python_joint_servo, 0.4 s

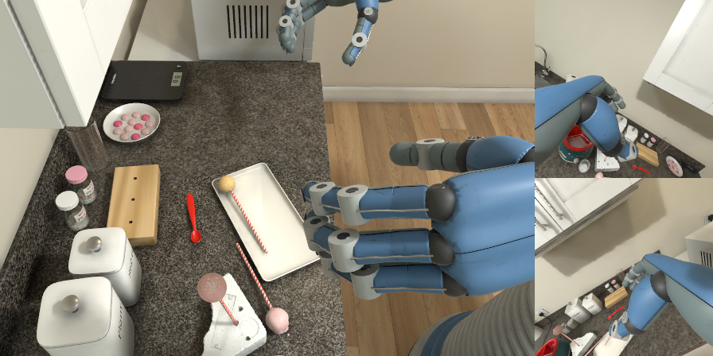R joints 146 4 -31 126 -58 65 100, 668 -350 318, 41 77 -49, 88 -48 -1, 110, tips 27 6 198, 37 140 200, 7 144 200, -22 144 194. L joints 147 45 51 137 43 61 -13, 655 128 481, 59 -62 -52, -77 -63 -13, 108, tips 27 -8 198, 37 -140 200, 7 -143 200, -22 -144 194. Torso joints 361. Camera 756 445 862, 1 -64 -77, -100 -1 0
right.servo_j([2.549, 0.073, -0.542, 2.207, -1.019, 1.129, 1.738])
right.gripper.move(0.110)
right.move_thumb(0.027, 0.006, 0.198)
right.move_index(0.037, 0.140, 0.200)
right.move_middle(0.007, 0.144, 0.200)
right.move_ring(-0.022, 0.144, 0.194)
left.servo_j([2.568, 0.793, 0.891, 2.396, 0.749, 1.068, -0.231])
left.gripper.move(0.108)
left.move_thumb(0.027, -0.008, 0.198)
left.move_index(0.037, -0.140, 0.200)
left.move_middle(0.007, -0.143, 0.200)
left.move_ring(-0.022, -0.144, 0.194)
torso.move(0.361)

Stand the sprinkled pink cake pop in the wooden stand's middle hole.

right.servo_j([2.481, 0.000, -0.388, 2.258, -0.773, 1.166, 1.667])
right.gripper.move(0.075)
right.move_thumb(0.027, 0.023, 0.198)
right.move_index(0.037, 0.120, 0.200)
right.move_middle(0.007, 0.124, 0.200)
right.move_ring(-0.022, 0.124, 0.194)
left.servo_j([2.568, 0.795, 0.891, 2.398, 0.746, 1.069, -0.230])
left.gripper.move(0.074)
left.move_thumb(0.027, -0.024, 0.198)
left.move_index(0.037, -0.120, 0.200)
left.move_middle(0.007, -0.123, 0.200)
left.move_ring(-0.022, -0.124, 0.194)
